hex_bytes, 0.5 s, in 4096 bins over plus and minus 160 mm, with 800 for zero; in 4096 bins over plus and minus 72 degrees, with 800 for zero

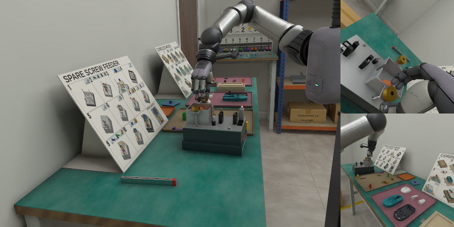R 95 227 870, 0 100 0, -51 0 -86, 34, tips 13 16 104, 19 62 105, 5 63 105, -8 34 55. Base. Camera 369, -2 30 95, 100 6 0

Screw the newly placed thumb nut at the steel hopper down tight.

800800800800800800C1A80484D8038007B78008027A97FF800800800800800800
